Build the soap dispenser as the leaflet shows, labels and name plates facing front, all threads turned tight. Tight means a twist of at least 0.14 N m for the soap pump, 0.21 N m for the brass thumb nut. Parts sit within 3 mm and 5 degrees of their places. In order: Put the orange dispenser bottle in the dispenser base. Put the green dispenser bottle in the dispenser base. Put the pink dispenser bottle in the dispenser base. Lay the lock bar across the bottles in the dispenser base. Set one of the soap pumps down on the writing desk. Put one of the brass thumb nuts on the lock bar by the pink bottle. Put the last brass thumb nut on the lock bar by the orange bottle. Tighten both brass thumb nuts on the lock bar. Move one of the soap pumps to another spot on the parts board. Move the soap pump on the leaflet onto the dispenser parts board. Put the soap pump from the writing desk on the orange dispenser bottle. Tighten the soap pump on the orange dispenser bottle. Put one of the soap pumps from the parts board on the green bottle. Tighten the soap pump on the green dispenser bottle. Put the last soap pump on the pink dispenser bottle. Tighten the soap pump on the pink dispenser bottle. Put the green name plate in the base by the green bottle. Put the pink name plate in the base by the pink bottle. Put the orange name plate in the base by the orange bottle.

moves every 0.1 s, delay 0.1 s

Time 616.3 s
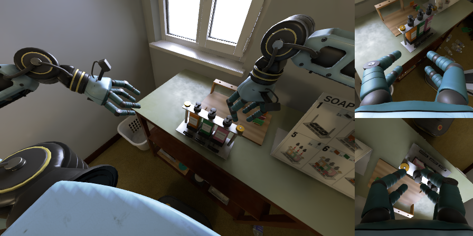C551 R552574318501600500400501498029t518477631i519522631m481522631r481478631e598527258 L461569326575564517523499403049t518533631i519468631m481467631r481533631e380544251

R527500516490464496500
R531500518488458495500
R532501518487455495500e477498516
R533500518489454493500e477495514
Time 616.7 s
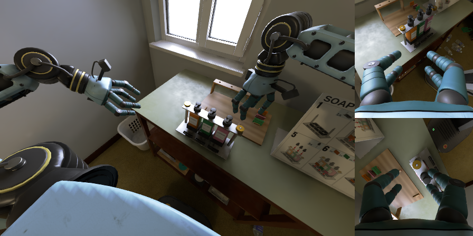C551 R560574323508599489409503458056t518463631i519536631m481536631r481464631e593529263 L461569326575564517523499403049t518533631i519468631m481467631r481533631e380543251

R533499518491454490500e479495511
R534499518492453488500
R534499518493453487500
R534500518496453486500
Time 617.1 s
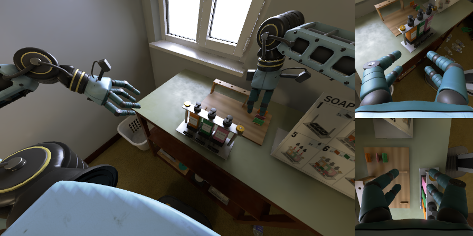C551 R572574330525596485447501415058t518463631i519537631m481537631r481463631e586528267 L461569326575564517523499403049t518533631i519468631m481467631r481533631e380543251

R534501517498454485500
R533508516500454485500
R532518515502456486500
R530533514504459488500
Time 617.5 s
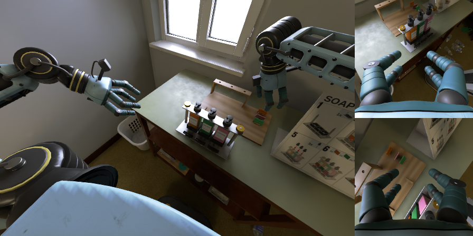C551 R585575338545589502502501400058t518463631i519537631m481537631r481463631e588527265 L461569326575564517523499403049t518533631i519468631m481467631r481533631e380544251

R528546513505463490500
R526555512506465491500
R524557511506466491500
R523555509506468492500
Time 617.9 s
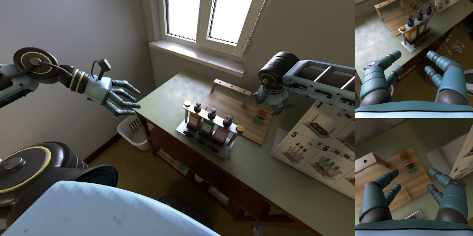C551 R595590344550582529548501412058t518463631i519537631m481537631r481463631e599532259 L461569326575564517523499403049t518533631i519468631m481467631r481533631e380544251

R521550508505471493500
R517541506504476495500
R512530504504482496500
R506517502503489498500
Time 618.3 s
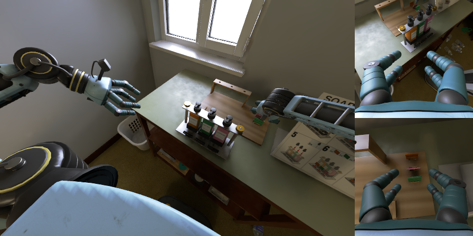C551 R603608348543575550576500435058t518463631i519537631m481537631r481463631e606540254 L461569326575564517523499403049t518533631i519468631m481467631r481533631e380544251

hold
hold
hold
R503506502
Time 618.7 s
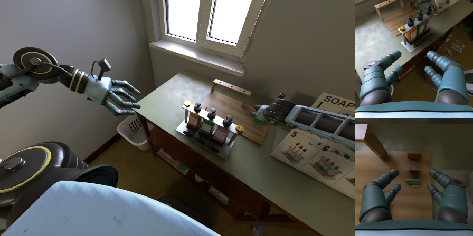C551 R604612349540573555582500442058t518463631i519537631m481537631r481463631e608542253 L461569326575564517523499403049t518533631i519468631m481467631r481533631e380544251

R506512505500501500500
R507516507
R507516508501501500500
R506513506
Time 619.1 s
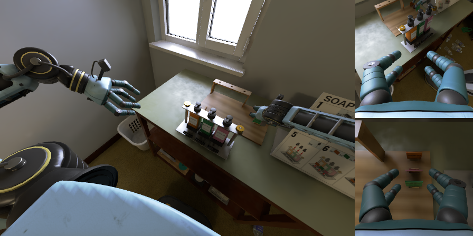C551 R606615351540573555581500442058t518463631i519537631m481537631r481463631e607544254 L461569326575564517523499403049t518533631i519468631m481467631r481533631e380544251

R504510504
R502506502
hold
hold
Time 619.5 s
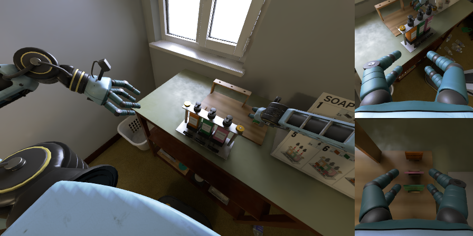C551 R607620353540573555581500441058t518463631i519537631m481537631r481463631e606547256 L461569326575564517523499403049t518533631i519468631m481467631r481533631e380544251

hold
Rt500505500i500495500m500495500r500505500
hold
R501498499t500505500i500495500m500495500r500505500
Rt500505500i500495500m500495500r500505500
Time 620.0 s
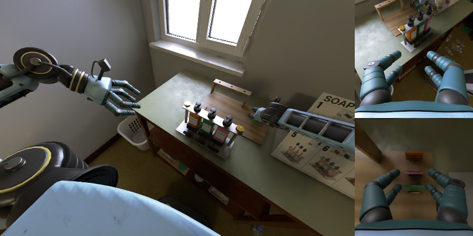C551 R607620353540573555581500441051t518466631i519534631m481534631r481466631e605547256 L461569326575564517523499403049t518533631i519468631m481467631r481533631e380544251

Rt500503499i500495499m500495499r500505499
Rt500507498i500490498m500490498r500510498
Rt500503499i500497499m500497499r500503499
Rt500499500i500501500m500499500r500501500
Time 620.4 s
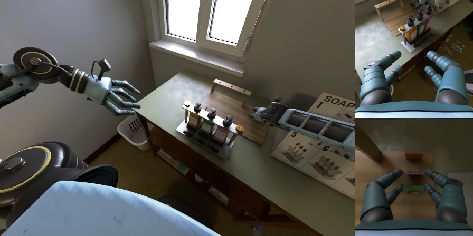C551 R607620353540573555581500441040t518472631i519528631m481530631r481471631e606547256 L461569326575564517523499403049t518533631i519468631m481467631r481533631e380544251

Ri500503501
Rt500498501r500501501
hold
Rm500497500r500502500
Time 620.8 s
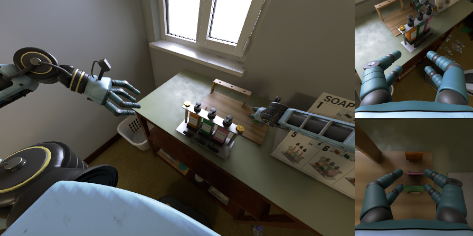C551 R607620353540573555581500441041t518471631i519528631m481530631r481470631e606547256 L461569326575564517523499403049t518533631i519468631m481467631r481533631e380544251

hold
Rr500503500
R500498499m500497500
R501489500
R501477500
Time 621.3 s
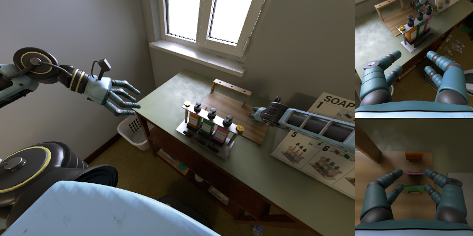C551 R607619353540573555581500441041t518471631i519529631m481530631r481470632e606547256 L461569326575564517523499403049t518533631i519468631m481467631r481533631e380544251

R496465493499500501500r500503499
R489458482499499501500m500496500
R481453473498498502500r500504499
R477451467498498502500
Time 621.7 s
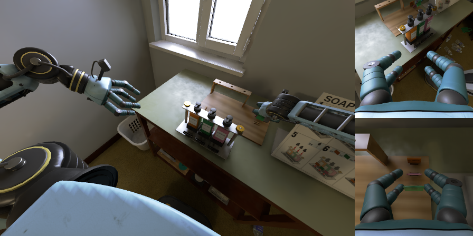C551 R605607350539573555581500442041t518471631i519529631m481530632r481470631e608542253 L461569326575564517523499403049t518533631i519468631m481467631r481533631e380544251

R475450465498498503500m500496499r500504499e510471473
R475451464498498503500
R475451464498498503500
R475452464r500504499
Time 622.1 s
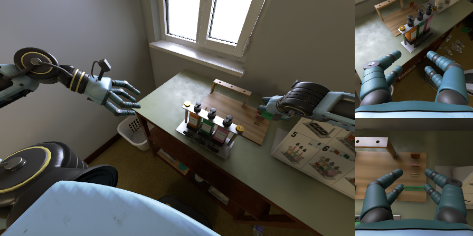C551 R596589338535575555583502444041t518471631i519529631m481529631r481470631e612532243 L461569326575564517523499403049t518533631i519468631m481467631r481533631e380544251

R472456461498499501500
R469462458499499500500
R464474454502500498500r500505499e500483481
R460484453506501495500m500495499e497484488
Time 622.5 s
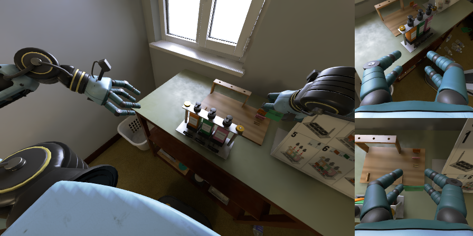C551 R586574324534576556584503446041t518471631i519529631m481530631r481471631e614525234 L461569326575564517523499403049t518533631i519468631m481467631r481533631e380544252

R452493458506501495500e490482503
R445498468506501495500
R440504481504500497500
R438511492503499497500
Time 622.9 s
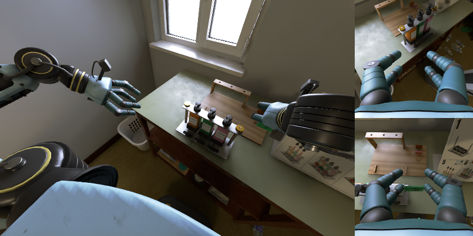C551 R569571311539569562584502445041t518471631i519529631m481529631r481471631e611519234 L461569326575564517523499403049t518533631i519468631m481467631r481533631e380544252

R441523500503500497500r500505500
R447534504504500497500m500495498
R452543507505500497500e448508555
R456547508505500497500
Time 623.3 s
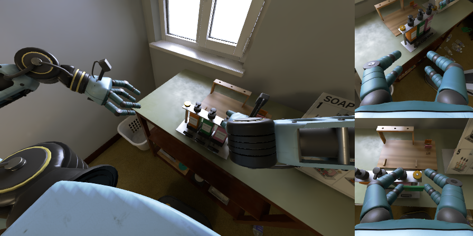C551 R549580311542564564583501445041t518471631i519529631m481529631r481470631e596516253 L461569326575564517523499403049t518533631i519468631m481467631r481533631e380543252

R458549509505500497500m500495499
R459549509505500497500r500506499
R460548509505500497500
R462546510504500497500
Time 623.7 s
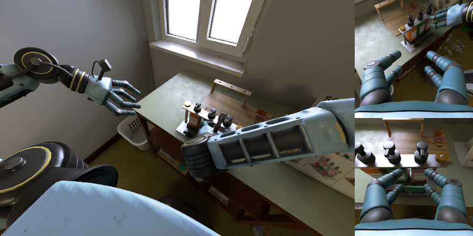C551 R534597314545558568583500444041t518471631i519529631m481529630r481470631e576523270 L461569326575564517523499403049t518533631i519468631m481467631r481533631e381543251

R473541512503499497500
R485534515503499498500m500494500
R498525516e493523506
R506517515r500506498e507520503
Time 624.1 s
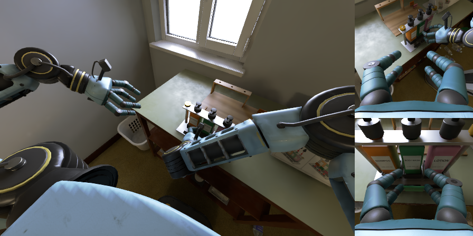C551 R525611319548553570583499444041t518471631i519529631m481529631r481471631e560535277 L461569326575564517523499403049t518533631i519468631m481467631r481533631e381543251

R507509510e510515502
R505504505e507506500
Rr500506499
hold
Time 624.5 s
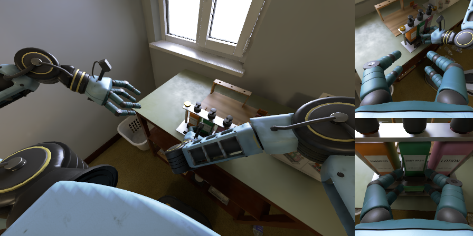C551 R526615323547553570583500444041t518471631i519529631m481529631r481471631e561540278 L461569326575564517523499403049t518533631i519468631m481467631r481533631e380543251

hold
Rr500507499
R501500499
R501502499
R502504500500501500500m500493499
R502505500
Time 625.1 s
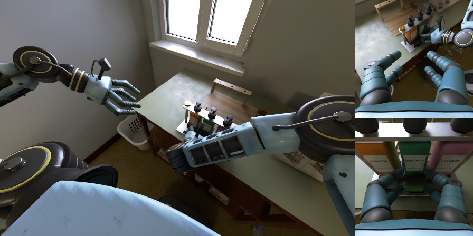C551 R526615323547553570583500444041t518471631i519529631m481529631r481471631e562540278 L461569326575564517523499403049t518533631i519468631m481467631r481533631e381543252

R501505500
R501505499
R500505499r500507500
R501505498
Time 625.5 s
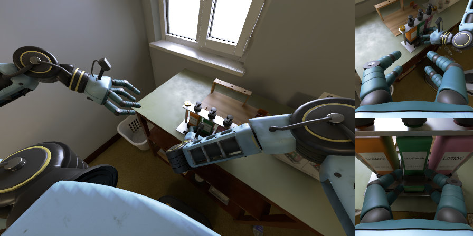C551 R526617323548554570583500444041t518471631i519529631m481529631r481471631e561541278 L461569326575564517523499403049t518533631i519468631m481467631r481533631e381543252

R500505499
hold
R500501499
Rm500492499
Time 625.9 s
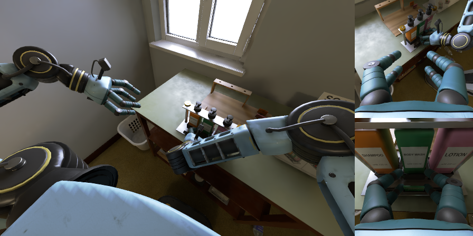C551 R526619323548554570583500444041t518471631i519529631m481529631r481471632e561543278 L461569326575564517523499403049t518533631i519468631m481467631r481533631e381543252

Rr500507498
hold
Rt500495500i500505500m500498499r500501498
Rm500499499
